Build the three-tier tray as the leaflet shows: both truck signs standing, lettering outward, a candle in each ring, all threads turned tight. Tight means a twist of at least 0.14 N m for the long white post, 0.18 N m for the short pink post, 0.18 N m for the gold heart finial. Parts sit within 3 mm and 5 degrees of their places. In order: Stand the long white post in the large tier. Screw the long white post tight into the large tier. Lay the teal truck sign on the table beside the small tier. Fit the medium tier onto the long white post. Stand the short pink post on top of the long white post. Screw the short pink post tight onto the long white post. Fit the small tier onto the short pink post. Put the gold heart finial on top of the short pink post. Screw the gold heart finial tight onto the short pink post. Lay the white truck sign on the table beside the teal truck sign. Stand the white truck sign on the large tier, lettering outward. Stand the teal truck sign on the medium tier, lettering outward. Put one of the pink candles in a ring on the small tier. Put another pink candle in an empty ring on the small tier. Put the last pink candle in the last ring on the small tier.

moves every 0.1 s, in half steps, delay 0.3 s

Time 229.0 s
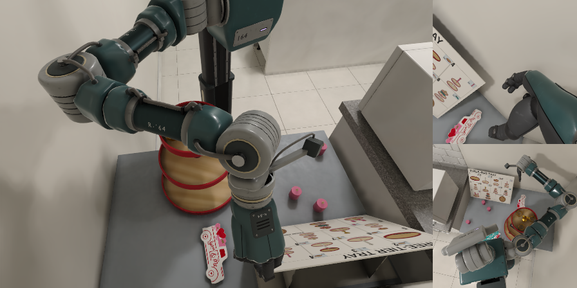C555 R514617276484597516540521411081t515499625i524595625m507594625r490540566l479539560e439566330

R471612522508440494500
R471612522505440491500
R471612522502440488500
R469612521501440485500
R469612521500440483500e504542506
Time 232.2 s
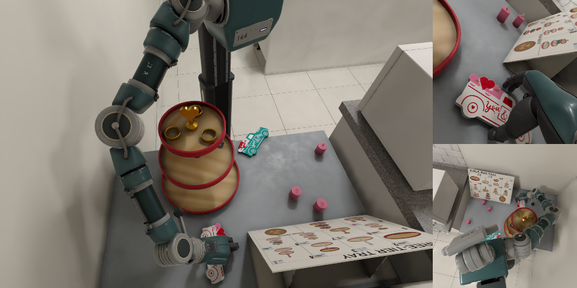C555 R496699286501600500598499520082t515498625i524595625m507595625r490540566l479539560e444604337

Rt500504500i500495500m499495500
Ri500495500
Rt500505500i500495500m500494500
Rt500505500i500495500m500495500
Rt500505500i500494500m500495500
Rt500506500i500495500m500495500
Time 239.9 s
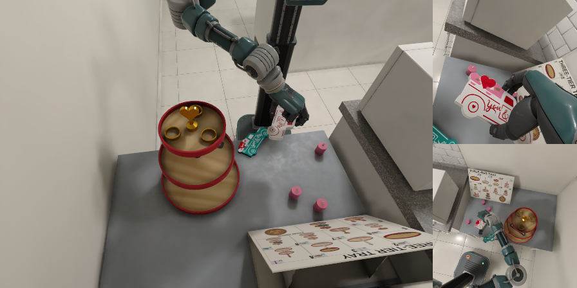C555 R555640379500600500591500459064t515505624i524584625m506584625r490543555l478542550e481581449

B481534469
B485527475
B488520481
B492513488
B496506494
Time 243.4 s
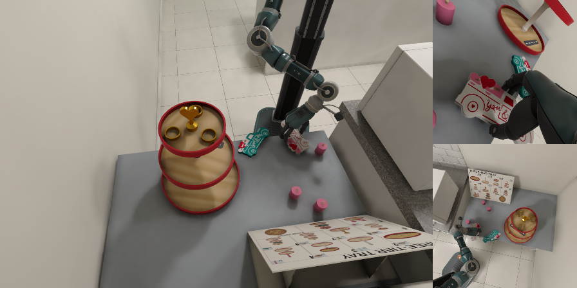C555 R576695397499600501405499469064t515505624i524584626m506584625r490543555l478542550e545627462

R502510501
R502508501t500520499
hold
hold
Rt500515500i500492500m500493499
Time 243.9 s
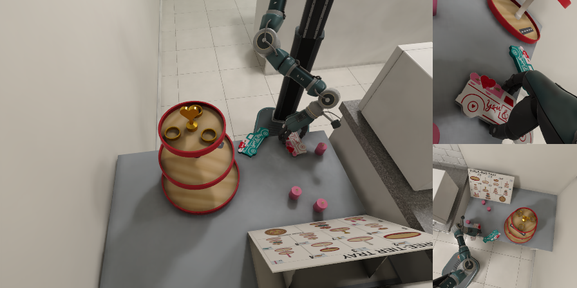C555 R576699397499600502403499477064t515505624i524584626m506584625r490543555l478542550e549628462

Rt500505500i500497500m500498500
Rt500499500i500501500m500501500
Rt500499500i500502500
Rt500499500i500503500m500502500
Rt500498500i500503500m500503500
Rt501495500i500508500m500507500r500499501l500499501
Rt500496500i500509500m500507500r500499502l501497503
Rt500499500i500509499r500498506l500499504
Ri500503499m501504500r500499504l500499503
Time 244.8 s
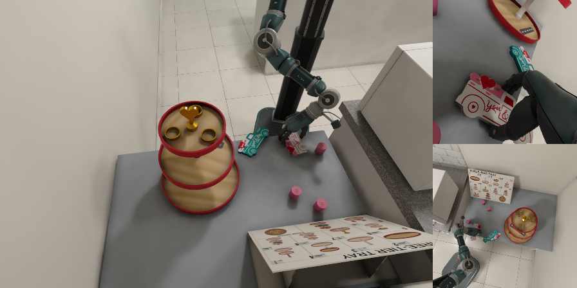C555 R577699397499600501403499477072t515501624i524588626m506588625r490543556l478542551e549628462

R503496503t500502500i500499500r500497504l500499506
R501476503m501503500r500499505
R502458501m500501500l501500504
R502464501m500499500r500501503
hold
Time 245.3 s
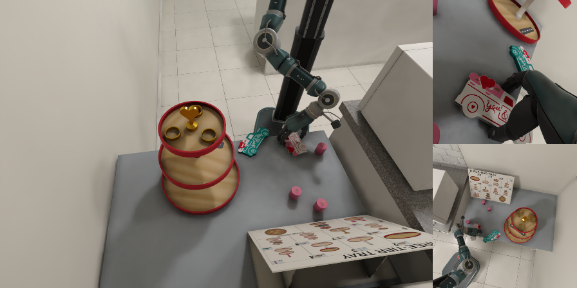C555 R577698397499600502403499477079t515500624i524594625m507594625r491539563l478539558e549628462

hold
R502500501
hold
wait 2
R500498500
hold
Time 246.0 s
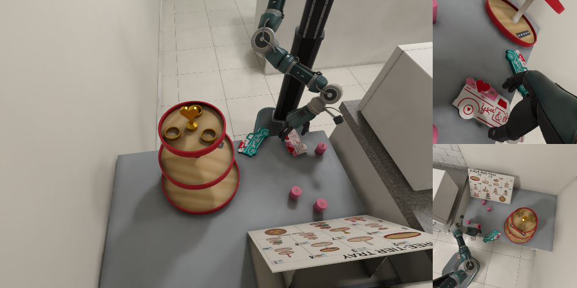C555 R577693397499600502403499477078t515500624i524593626m507593625r491540565l479539559e547627462

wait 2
R490482509495502490500t500506500i500495500m500494500
R478464520491504478500t500512500i500489500m500488500
R463460538483508462500t500512500i500489500m500488500e400500563
R460468554479510450500t500512500i500489500m500488500e388500590
R458482566480514442500t500511500i500488500m500488500
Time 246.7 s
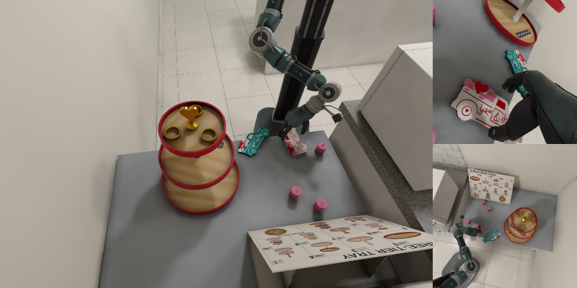C555 R575690398506600499403506478068t515506624i524588626m507588625r491540565l479539559e541627465

R462492567479516440500t500510500i500488500m500489500
R466504567481520440500t500508500i500494500m500495500
R471512564481522438500t500502500i500496500m500497500
R476520557483524439500t500502500e445472616
R480524552487526440500t500503499i499496499m500497499
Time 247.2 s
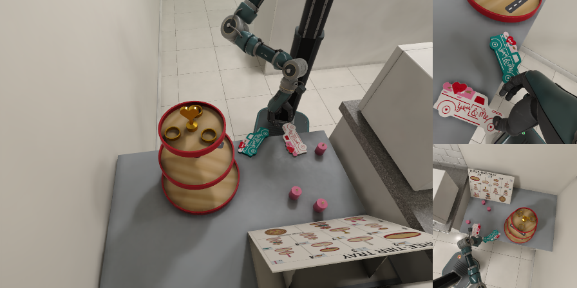C555 R566685413551583477414549485034t515522624i524571626m507570625r491540565l479539559e515627495

R485530543489526439500t500501500i500499500m500499500
R490536535492526438500t500501500i500501500
R495540521496526439500
R499540510499524442500i500501500m500501500e507508522
R503542497499522447500e527530514
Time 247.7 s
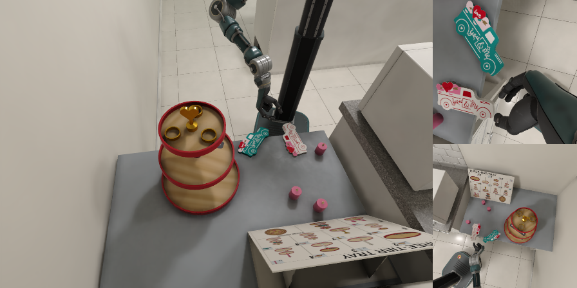C555 R562691425578543454450586494030t515524624i524568625m507569625r491540565l479539559e506621519

R506540487502518452500e544548507
R511536481501512460500e552552497
R514528477500508468500
R512516485500504483500
R506506496500502494500
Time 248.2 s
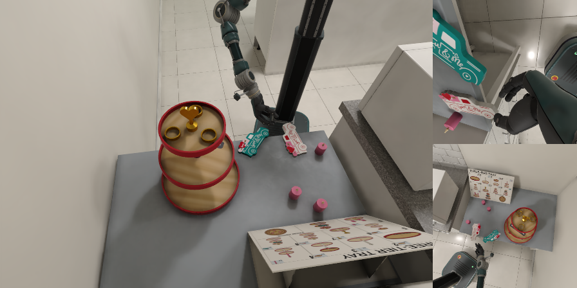C555 R562700423579506440492600500030t515524624i524569625m507570625r491540565l479539559e514629522

R502500501
hold
hold
hold
R518498489
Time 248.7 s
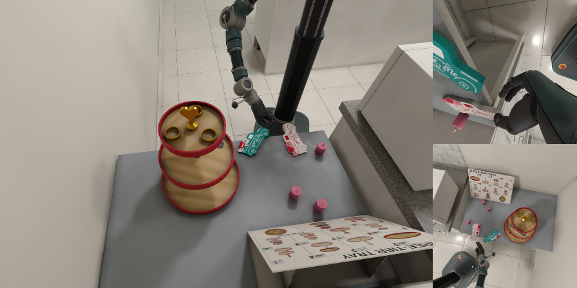C555 R563702421578500438500600500030t515524624i524569625m507570625r491540565l479539559e518633521

R535498478
R546498471
R544500471
R536498475
R527498482
R514498490
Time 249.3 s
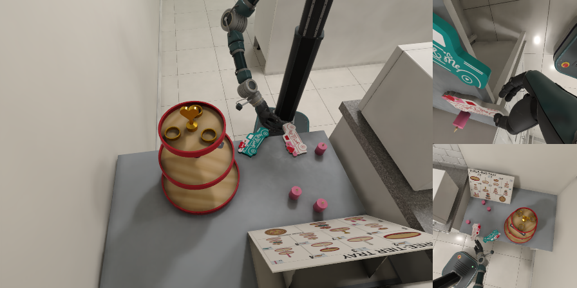C555 R570702416578500438500600500030t515524624i524569625m507570625r491540565l479539559e521635516

hold
hold
hold
Rt500505500i500494500m500495500
Rt500511500i500489500m500489500
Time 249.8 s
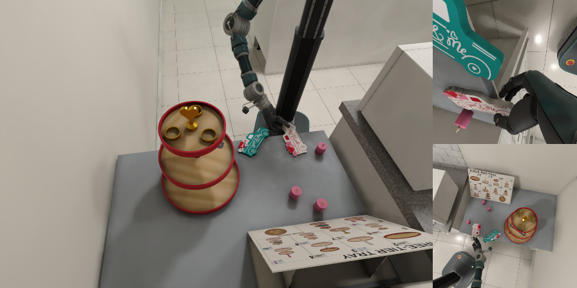C555 R574702412578500438500600500030t515524624i524569625m507570625r491540565l479539559e522636513

Rt500511500i500488500m500488500
Rt500504499i500497499m500498499
Rt501516495i498493497m499494497r499500498l500500498
Rt503526489i498489495m499490495r500500497
R504494501t504532484i497485493m499486493l501500497
R503484503t505533483i497483493m499485492r500500497
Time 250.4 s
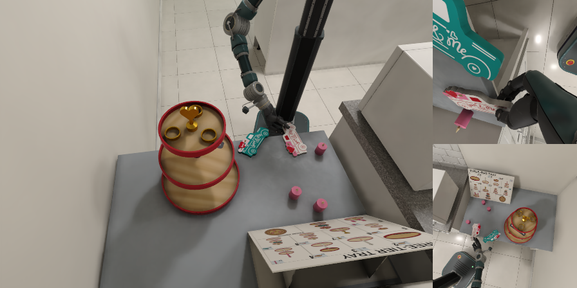C555 R574702413578500438500600500010t515534624i523559625m506560624r490540565l479539559e522636513

R501474503m499484492r500500497l501501498
R502468501t504531484i498482493m499485493l500500498
R503472499t503530485m499486493r500500497l500500498
R502484501t501528486i498483493m498488494l500500498
R502494501t501526488i498485494m498490495r500501497l500501498
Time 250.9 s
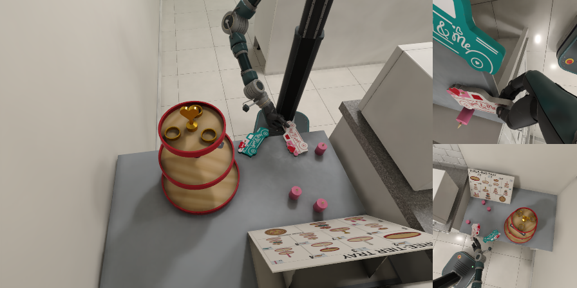C555 R574698413578500438500600500006t517537623i522559625m507557623r490540561l479540555e519634514

Rt500524490m498491496l500501498
Rt500522491i498486495l500501498
Ri498487495r499501499
R501496503t500521491i498488495m500492496l500501499
R501480509t500520492i499488496m500493497r499501499
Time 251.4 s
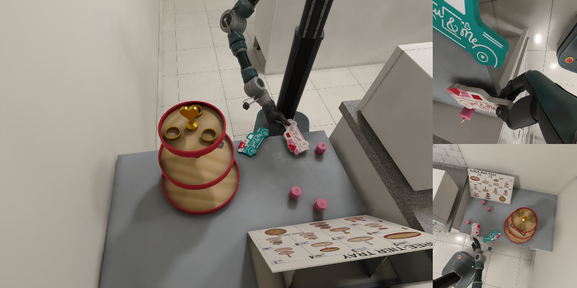C555 R574696413578500438500600500007t516536624i523558625m505557624r491541557l479541552e518634514

R500460519i499489496r500501499
R497446533e457462525
R497440546
R496440547
R497446546498498499500
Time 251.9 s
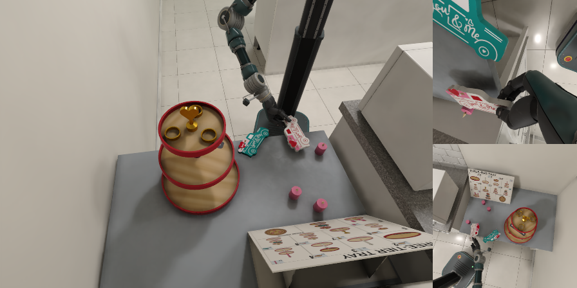C555 R574689416578500438500600500007t516536624i524558625m505558624r490542556l478542551e513629517

R497456539
R500466532
R502480520
hold
R504498501
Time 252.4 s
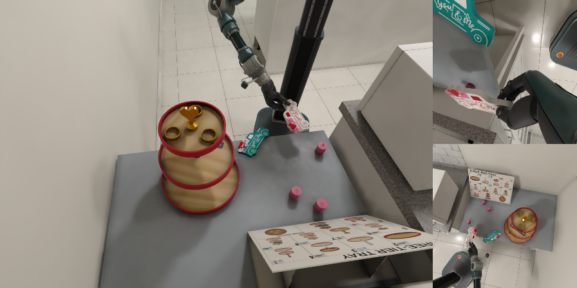C555 R572677427579500438500600500007t516536624i524558625m505558624r490542556l478542551e504619526

hold
B501499500
B505495500
B513488500
B522479500
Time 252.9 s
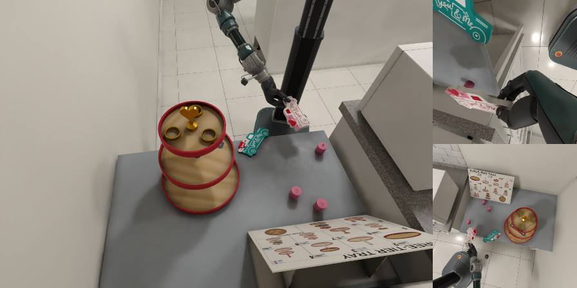C555 R572676428579500438500600500007t516536624i524558625m505558624r490542556l478542551e504618526

B531471500
B539464500
B544459500
Rt499519492m500493497r500501500 B548455500
B549454500
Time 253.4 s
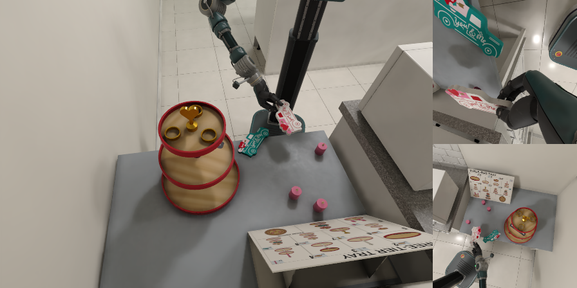C555 R558675419579500438500600500007t516536624i524558625m505558624r490542556l478542551e490618517

B549455499
B546457499
Rt500521492i497488496 B541461499
B535466500
B528473500
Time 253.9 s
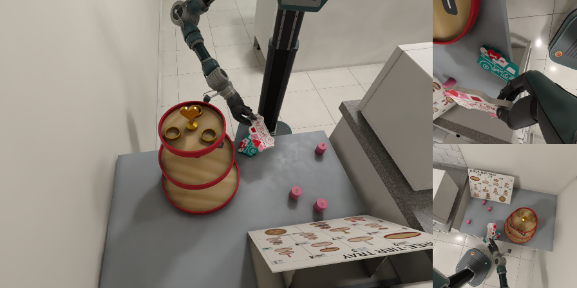C555 R529676400579500438500600500007t515536624i524558625m506558624r490543556l478542551e461618499

B521481500
Rt500520492i499489495 B511490500
Rt500519493
Rt500518493i499490496m500494497
hold
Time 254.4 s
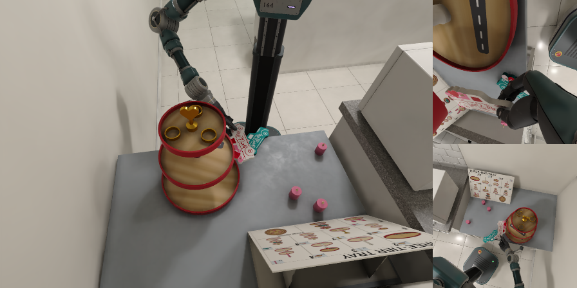C555 R513676390579500438500600500007t515536624i523558625m506558624r490543556l478542551e445618489

Rt501520492m500493497
Ri498489496
hold
hold
hold
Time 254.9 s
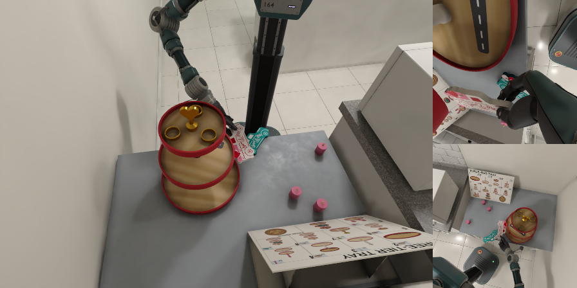C555 R514676390579500438500600500007t515536624i523557625m506558624r490543556l478542551e445618489

hold
R496500501491492507500
R487500502480484514500
R473502503472476520500
R464506507466470524500
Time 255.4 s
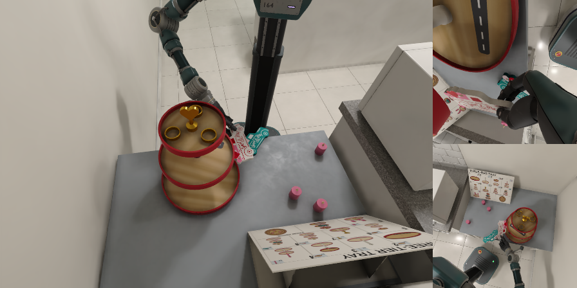C555 R513676390580500440498600498007t514536624i523557625m506558624r490543556l478542551e445618489

R457508508463466527500
R452508509460466529500
R450510510459466528500
R451510508458468530500
R451508508456470529500
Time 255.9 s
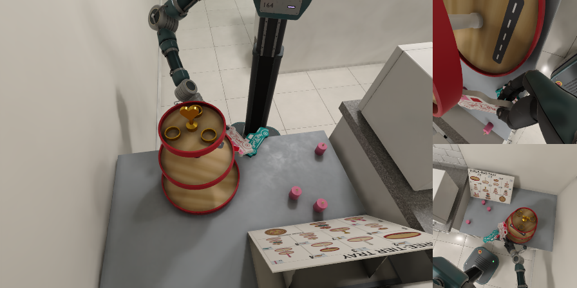C555 R503678392593504462482593466007t514536624i523557625m506558624r490543556l478542551e445617492

R451508508456470529500
R451508508456472529500
R451506506455472531500
R451504506453474530500
R453504507453476530500
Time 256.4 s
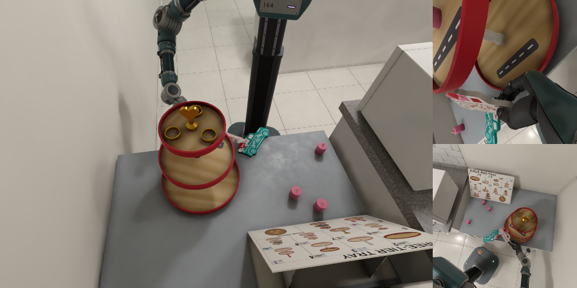C555 R488681395597520486476563426007t514536624i523557625m506558624r490543556l478542551e449621495

R456502506455478531500
R457500502455478533500
R460498499458480530500
R465496496461484527500
R475494493469488521500
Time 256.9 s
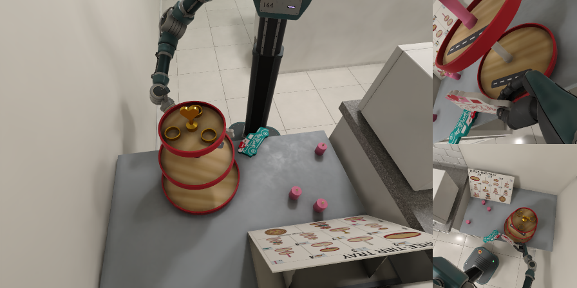C555 R477682396591541493481526405007t514536624i523557625m506558624r490543556l478542551e453626497

R484492492477490517500t503519493
R493494495
hold
R502498501500500500500
hold
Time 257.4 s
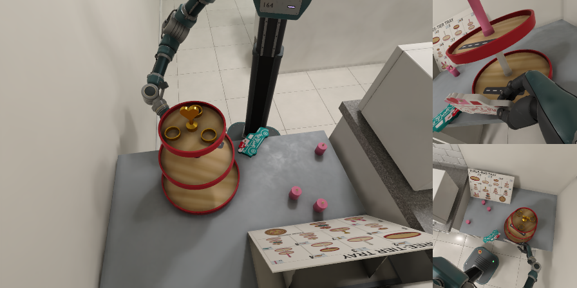C555 R470682395584554491489500401007t514536624i523557625m506558624r490543556l478542551e456628495

hold
hold
hold
R503498503
hold
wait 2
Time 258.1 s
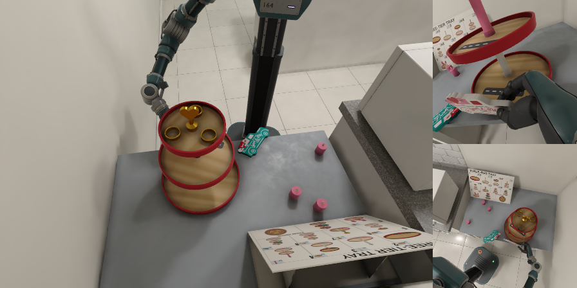C555 R470682395583554491489500401007t514536624i523557625m506558624r490543556l478542551e456628495

R502496477503502497500
R499494453506506496500
R496494439506508496500e494504449
R497498442506508496500
R496500446t504519493
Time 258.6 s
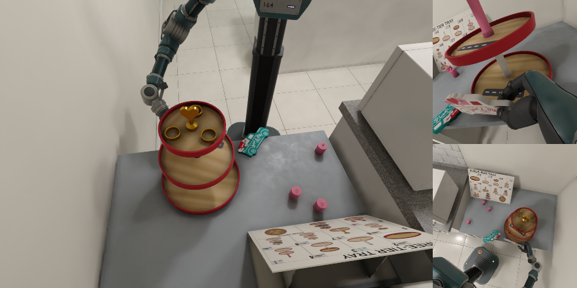C555 R470681390584553490487502401007t514536624i523557625m506558624r490543556l478542551e456629491

R498504451
R498508463
R500514475
R500516487
R503516492
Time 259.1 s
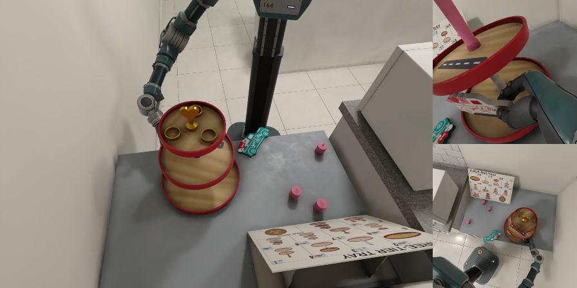C555 R468682376585551489484505401007t515536624i523557625m506558624r490543556l478542551e456631479

hold
R502502501
hold
hold
hold
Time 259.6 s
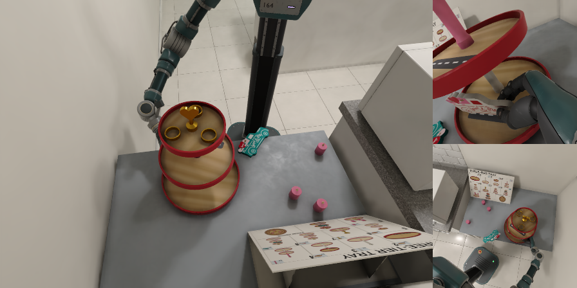C555 R468686374585552489484505401007t515536624i523557625m506558624r490543556l478542551e458632475

R500504500498498499500
R500510500497498497500
R500510500
R502506501
R501504503
R501504503
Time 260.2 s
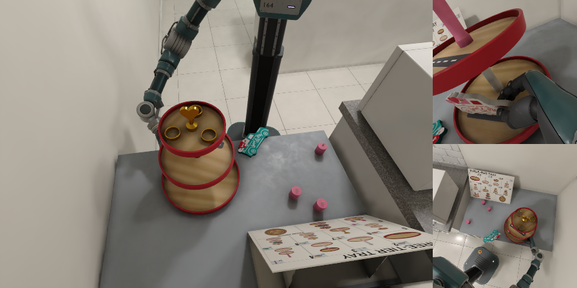C555 R468687374586550489485504401007t515536624i523557625m506558624r490543556l478542551e459633473

hold
hold
hold
R504500501t502510497i499495498m500496499
Rt499500500i500499500m500499500
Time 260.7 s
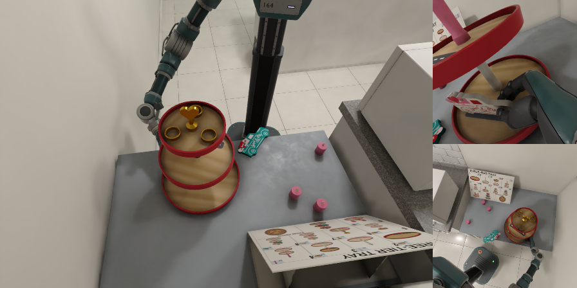C555 R468688374586550489485504401007t515536624i523557625m506558624r490543556l478542551e460633472

Rt500499500i500501500m500501500
Rt500499500i500502500m500502500
Rt500499500i500502500m500503500
Rt500498500i500503500m500503500
Rt500492500i500508500m500507500r500498503l501498502
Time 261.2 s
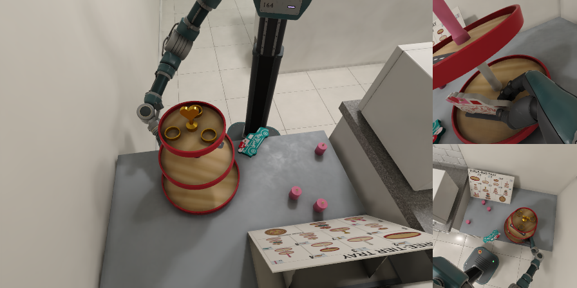C555 R468689374586550489485504401010t515533624i523558625m506559625r490543556l478542551e460633472

Rr500497504l501497503
Rr500498507l500498505
Ri501502500
Rm500501500r500500504
Ri500501500l501500502
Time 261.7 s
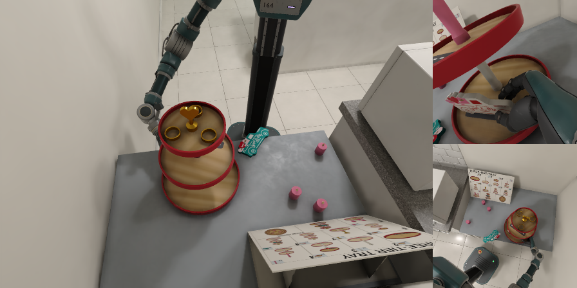C555 R468689374586550489485504401025t515527624i523567625m506567625r490541559l479539553e460633472

R493492502r500500502
R477484505r500500502l500500502
R462474506l500500502
R455468508
R465472505
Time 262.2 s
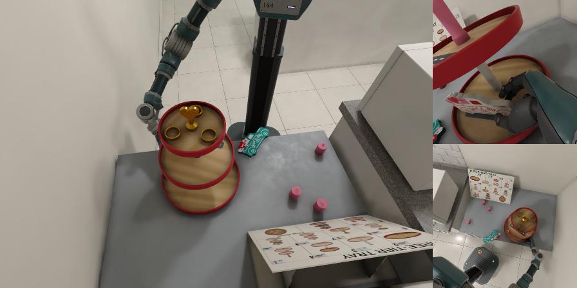C555 R466687374586550489485504401028t515525624i523568625m506568625r490540565l479539558e459632472

R482484502
hold
hold
hold
R491496520497496508500t500499500i500501500m500501500
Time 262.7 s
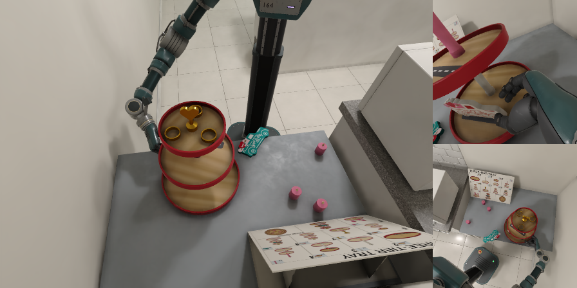C555 R458683375586550489485504401028t515525624i523568625m506568625r490540566l479539559e456630472

R477494543495494515500
R472496569495486528500e471476558
R483500585494480540500e466466573
R505508589496470549500e469460578
R530516585496462554500e473458571
R550524575497456556500
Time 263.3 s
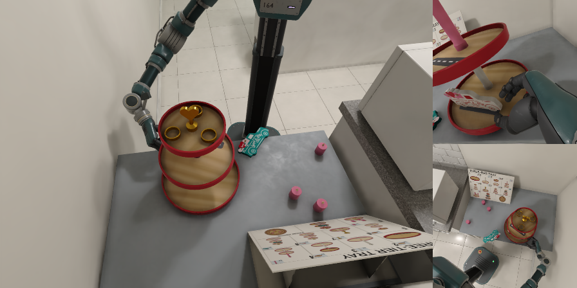C555 R453683385578562493492499400030t514525624i523569625m507569625r490540566l479539559e451625483

R562526566496454554500
R573530559493450551500
R577532552491448545500
R582532550487446542500
R584530546486444542500
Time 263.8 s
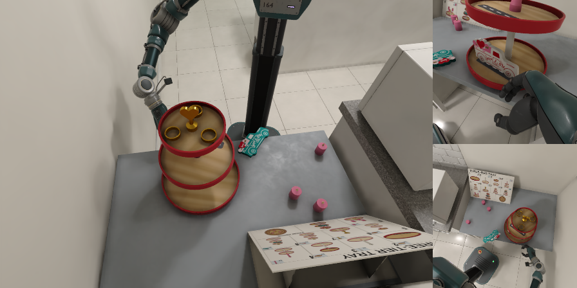C555 R462689406540591512529500404030t514524624i523569625m507569625r490540566l479539559e445615498

R584530544484442539500
R584530540483442536500
R584532538479442535500
R585530536477442535500
R583528535477442535500
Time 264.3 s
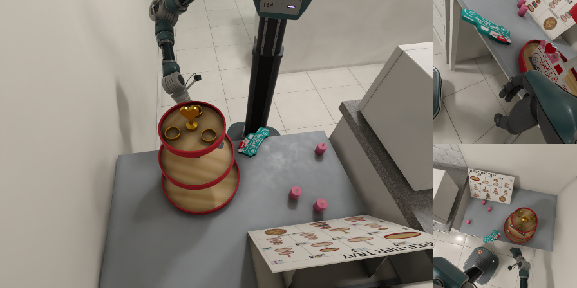C555 R481698418497600509570508429030t514524624i523569625m507569625r490540566l479539559e446615500

R580528532476442534500
R579528529474444533500
R577526527474444533500
R574524524471444534500
R571522522470446536500
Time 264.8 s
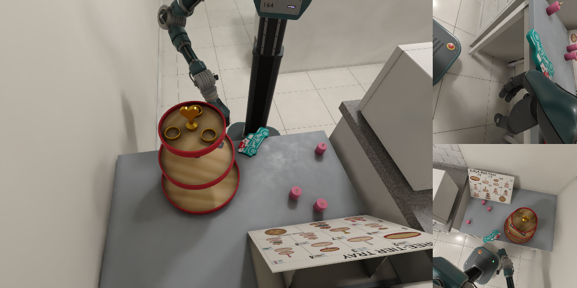C555 R501706425469593479593524470030t514524624i523569625m507569625r490540566l479539559e455624504

R569522522470448536500
R568518517469448536500
R565516514468448538500
R562514511467450539500
R557512507467454541500
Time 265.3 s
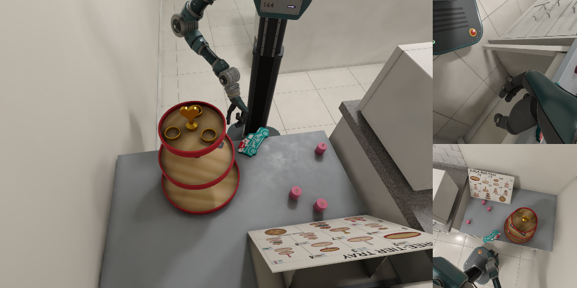C555 R519711430463571440587550506030t514524624i523569625m507569625r490540566l479539559e467632509

R556510504466454543500
R551504501465456545500
R546498495465458547500
R540490488467462548500
R536482483468464548500
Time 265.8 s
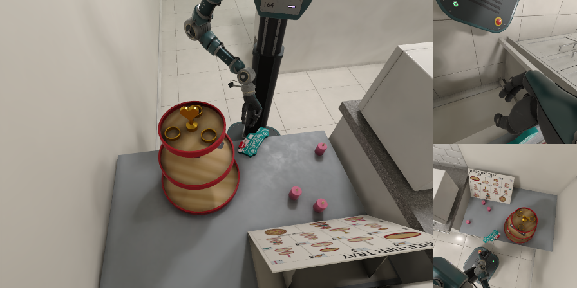C555 R535713431477537410556581519030t514524624i523569625m507569625r490540566l479539559e480638514

R524472474472468545500e517510493
R512464470477474541500
R501462473487482531500
R496466475492488523500
R497480484496494511500
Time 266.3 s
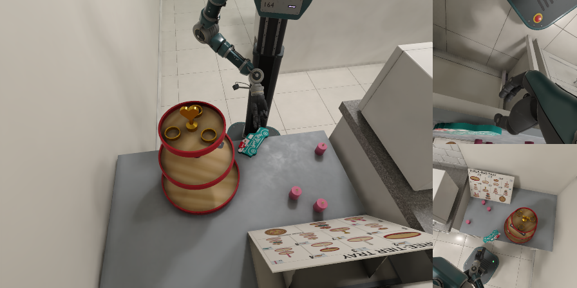C555 R545706426502503400510599503030t514524624i523569625m507569625r490540566l479539559e487641513

R500494494499498504500
hold
hold
R501500498
hold
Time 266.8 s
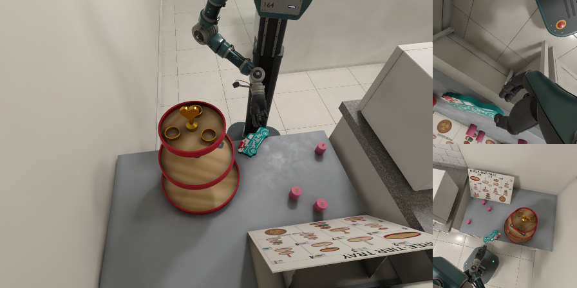C555 R544701423508500400500600500030t514524624i523569625m507569625r490540566l479539559e485641512

R502500488
R506502470
R508504454
R507504449
R506502453
R504500463
R502500475
